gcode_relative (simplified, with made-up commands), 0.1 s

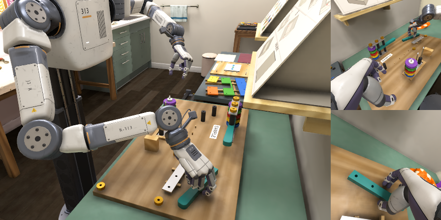R 584 -224 41, 0 0 -100, 94 -33 0, 40, tips 15 19 124, 23 74 125, 6 74 125, -10 40 66, -21 39 60. L 354 266 194, -17 -39 -91, -92 39 0, 41, tips 15 -8 124, 15 -85 126, 6 -43 74, -10 -40 66, -21 -39 60. Base. Camera 687 -747 567, -32 83 -46, 93 36 -1

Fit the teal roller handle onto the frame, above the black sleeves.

T1 G91 G1 X-0.1 Y0.0 Z-1.4 A0.0 B0.0 C0.0 S39.6
T2 G91 G1 X0.0 Y0.0 Z0.0 A0.0 B0.0 C0.0 S40.6
